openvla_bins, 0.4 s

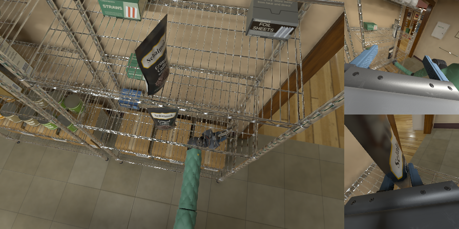R 305 128 1312, 84 -19 50, 41 83 -38, 33. L -699 235 279, 86 -44 26, 51 78 -37, 110. Camera 1382, -2 -40 -92

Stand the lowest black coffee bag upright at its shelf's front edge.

127 124 119 129 128 128 63 128 128 128 128 128 128 255
